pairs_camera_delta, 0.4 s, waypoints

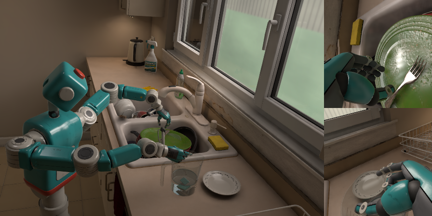R 82 163 1084, 46 9 88, 83 30 -47, 33, tips 9 2 82, 10 60 83, 4 29 48, -6 27 42, -14 26 38. L 4 86 1456, -14 80 59, -95 -27 14, 22, tips 10 -15 82, 14 -47 83, 3 -47 83, -8 -47 80, -19 -49 72. Camera 768, 9 -91 -41

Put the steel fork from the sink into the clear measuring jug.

R: position x=-78 y=-2 z=-81 rotation rx=-0.1 ry=+0.0 rz=+0.0 grip=+1 thumb thumb_x=+0 thumb_y=-1 thumb_z=+0 index index_x=+0 index_y=+1 index_z=+0 middle middle_x=+0 middle_y=+0 middle_z=+0 ring ring_x=+0 ring_y=+0 ring_z=+1 little little_x=+0 little_y=+0 little_z=+1 | L: position x=+12 y=+38 z=+61 rotation rx=-0.4 ry=+0.0 rz=+1.0 grip=+1 thumb thumb_x=+0 thumb_y=+0 thumb_z=+0 index index_x=+0 index_y=+0 index_z=+0 middle middle_x=+0 middle_y=+0 middle_z=+0 ring ring_x=+0 ring_y=+1 ring_z=+0 little little_x=+0 little_y=+0 little_z=+0
